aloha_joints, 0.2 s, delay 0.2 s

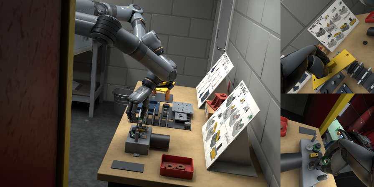R joints 88 33 -108 75 -81 96 -6, 480 -126 956, -2 -3 -100, -48 -88 3, 28, tips 17 19 124, 25 65 125, 6 63 125, -13 42 57. L joints 50 84 -72 136 33 -59 80, 507 192 1044, 0 0 -100, -100 5 0, 7, tips 17 -34 123, 24 -58 125, 6 -57 124, -14 -43 56. Torso joints 773. Base. Camera 928 -1528 1534, -29 91 -30, 94 33 10
[0.866, 1.463, -1.258, 2.377, 0.579, -1.037, 1.405, 0.07, 0.017, -0.034, 0.123, 0.024, -0.058, 0.125, 0.006, -0.057, 0.124, -0.014, -0.043, 0.056, 1.529, 0.579, -1.883, 1.304, -1.416, 1.671, -0.106, 0.29, 0.017, 0.019, 0.124, 0.025, 0.065, 0.125, 0.006, 0.063, 0.125, -0.013, 0.042, 0.057, 0.773, 0.000, 0.000, 0.000]

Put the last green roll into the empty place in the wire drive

[0.867, 1.462, -1.258, 2.378, 0.579, -1.040, 1.405, 0.00, 0.024, -0.073, 0.102, 0.022, -0.034, 0.114, 0.006, -0.039, 0.114, -0.013, -0.043, 0.056, 1.520, 0.583, -1.882, 1.299, -1.414, 1.661, -0.100, 0.14, 0.019, 0.041, 0.119, 0.024, 0.054, 0.122, 0.006, 0.053, 0.120, -0.013, 0.041, 0.058, 0.773, 0.000, 0.000, 0.000]
